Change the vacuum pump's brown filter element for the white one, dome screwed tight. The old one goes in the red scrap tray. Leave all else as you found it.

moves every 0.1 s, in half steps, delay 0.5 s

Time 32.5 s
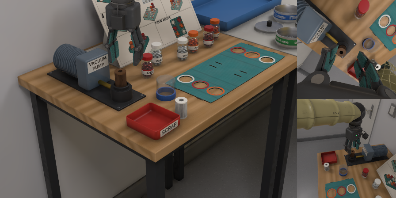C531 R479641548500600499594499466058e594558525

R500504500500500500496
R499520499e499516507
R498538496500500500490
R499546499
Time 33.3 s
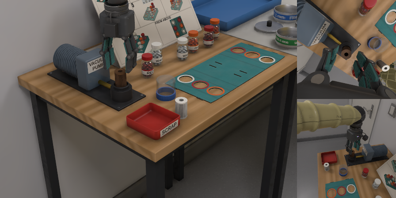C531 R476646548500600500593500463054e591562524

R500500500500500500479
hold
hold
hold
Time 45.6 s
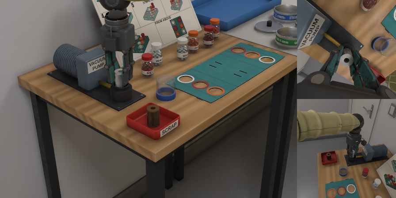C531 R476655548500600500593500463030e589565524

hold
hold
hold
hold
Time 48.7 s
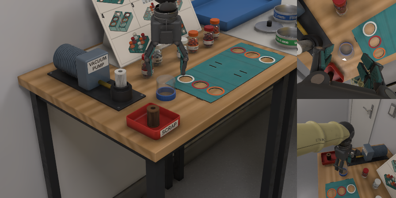C531 R509652550500600500600500499079e621553539

R500518500e500514506
hold
hold
R500498500500500500460
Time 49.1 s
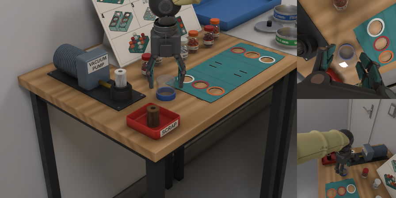C531 R508664550500600500600500499070e618558540

R500500500500500500460
R500500500500500500460
R501500499500500500460
R500500500500500500490
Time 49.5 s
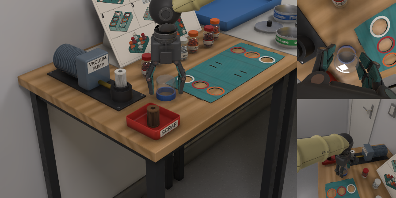C531 R508666550500600500600500499070e617560541

R500500500500500500490
R499500499500500500490
hold
hold
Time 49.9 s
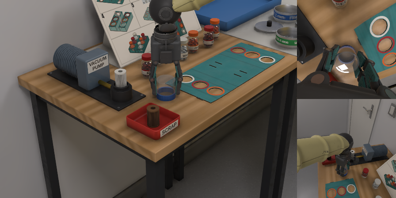C531 R508666550500600500600500499052e617560541

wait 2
R500480500
R500454500
R501426499
R500410497e518462489
R496410499500496500500e514468491
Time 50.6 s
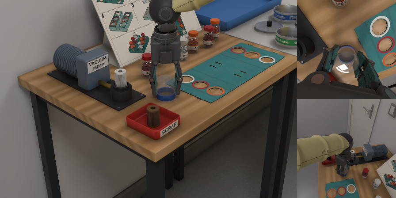C531 R508666550500600500600500499052e617560541

R489422500500488500500e504476490
R472440498501468499500e485494489
R452454496501444499500
R433476495499424499500
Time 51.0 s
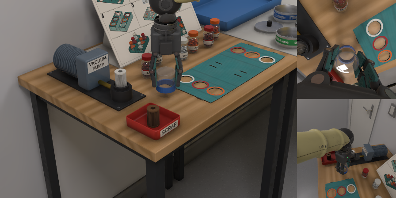C531 R508657550500600500600500499052e619555540

R423492494500414500500
R418502494501408501500e429552485
R419502493501408501500e429556483
R431506495500420500500
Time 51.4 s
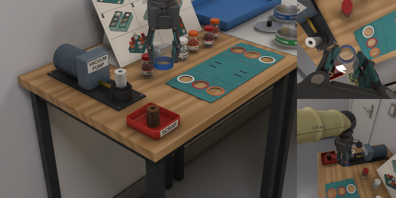C531 R505640550499600500599501511052e620550537

R446512496501436501500
R466522495501458501500
R483528498501478501500
R493520502
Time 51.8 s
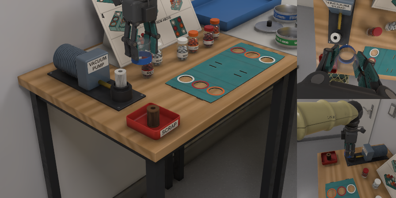C531 R487636549500600499567500574052e603562533

R497508500
hold
hold
R501516499
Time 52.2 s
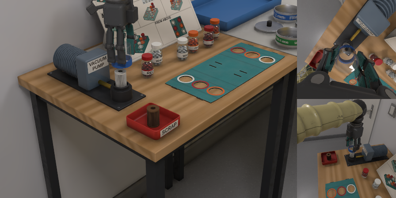C531 R477639548501600500533500595052e595568530

R503534500
R500544500
R500542500e497526509
R500532497
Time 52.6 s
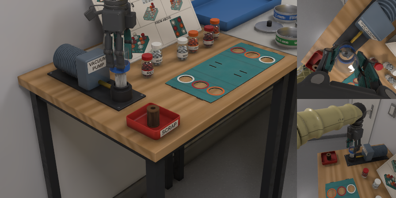C531 R476642548500600500529500596052e594569530

R500522500
R500516500
R501514499
R500508500
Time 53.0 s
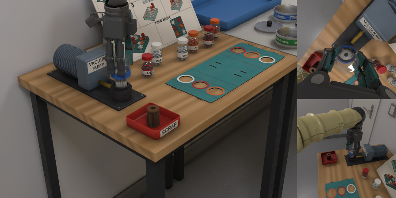C531 R476648548500600500529500596052e594572531

hold
hold
R500502500500534500500
R501502499500572500500
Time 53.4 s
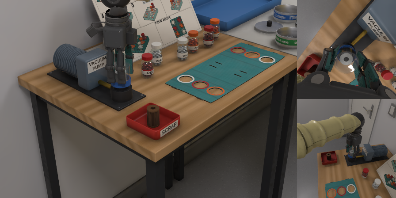C531 R476654548500600500529500596052e593575532

R501502499500592500500e496488493
R500502497500600500500
R501502499500602500500
R500502497500604500500e497482489
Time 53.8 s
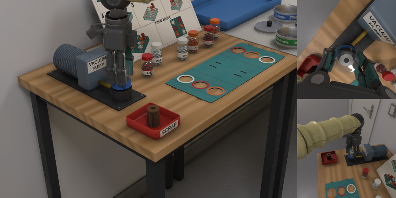C531 R476655548500600500529500596052e593575532

R500502497501604501500
R500502497501604501500
R500502497501604501500
R500502497501604501500e495482487
